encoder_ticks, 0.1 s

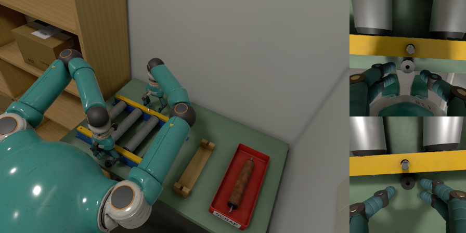R joints 131 32 -86 60 105 -89 -34, 605 8 51, -1 0 -100, 0 100 0, 41, tips 0 -29 145, 12 28 147, -12 28 146. L joints 134 41 -74 137 -74 83 36, 259 5 51, 1 -1 -100, 1 -100 1, 41, tips 0 30 145, 12 -28 147, -12 -29 146. Torso joints 334. Base. Camera -118 -433 861, 64 29 -71, 49 -87 9
3538,2412,1066,2730,3244,1034,1657,41,0,-29,145,12,28,147,-12,28,146,3568,2509,1209,3605,1203,2987,2458,41,0,30,145,12,-28,147,-12,-29,146,334,0,0,2048

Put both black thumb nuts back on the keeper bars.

3512,2409,1064,2743,3227,1057,1665,35,0,-25,145,12,24,147,-12,24,146,3541,2496,1178,3616,1150,2975,2474,35,0,26,145,12,-23,147,-12,-25,146,334,0,0,2048
